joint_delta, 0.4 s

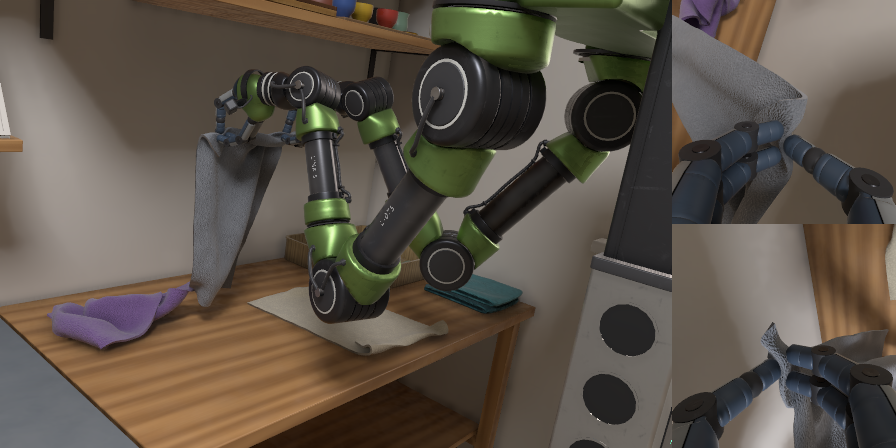R joints -28 29 121 -36 -69 -157, 663 -33 400, 73 0 -68, -68 14 -72, 2, tips 0 -11 144, 12 10 144, -12 8 144. L joints -15 27 128 -27 -71 -157, 663 143 401, 73 0 -68, 66 28 70, 0, tips 0 8 143, 12 -9 145, -12 -9 145. Torso joints 588. Base. Camera -288 884 533, 63 -74 -23, -73 -67 13

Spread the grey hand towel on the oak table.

R500500500500500500498t500516492i500488495m500490496 L500500500500500500499t500485492i500512495m500512495 B500500500
